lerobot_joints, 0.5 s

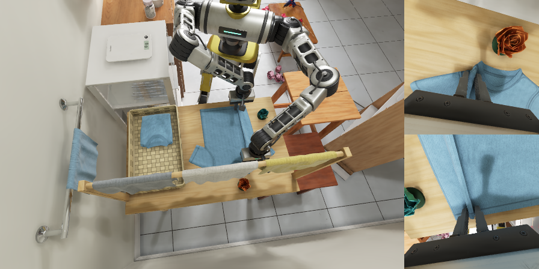R joints 110 -12 -117 99 -73 56 -100, 291 104 15, 0 1 -100, 37 -93 -1, 16. L joints 101 30 -121 75 97 -63 66, 567 213 16, 16 7 -98, 37 -93 0, 16. Torso joints 283. Base. Camera 838 57 885, -38 -10 -92, -25 97 0
{"right_j1.pos": 109.7, "right_j2.pos": -12.3, "right_j3.pos": -117.4, "right_j4.pos": 99.4, "right_j5.pos": -73.3, "right_j6.pos": 56.5, "right_j7.pos": -99.6, "right_grip.pos": 15, "left_j1.pos": 100.5, "left_j2.pos": 29.9, "left_j3.pos": -121.5, "left_j4.pos": 75.3, "left_j5.pos": 96.6, "left_j6.pos": -63.1, "left_j7.pos": 65.7, "left_grip.pos": 15, "t1.pos": 282.9, "forward.pos": 0.0, "left.pos": 0.0, "turn_left.pos": 0.0}

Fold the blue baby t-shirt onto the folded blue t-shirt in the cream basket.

{"right_j1.pos": 109.5, "right_j2.pos": -11.3, "right_j3.pos": -118.0, "right_j4.pos": 100.0, "right_j5.pos": -73.4, "right_j6.pos": 56.6, "right_j7.pos": -100.2, "right_grip.pos": 5, "left_j1.pos": 99.9, "left_j2.pos": 28.5, "left_j3.pos": -121.1, "left_j4.pos": 74.2, "left_j5.pos": 96.6, "left_j6.pos": -63.1, "left_j7.pos": 66.2, "left_grip.pos": 5, "t1.pos": 282.5, "forward.pos": 0.0, "left.pos": 0.0, "turn_left.pos": 0.0}
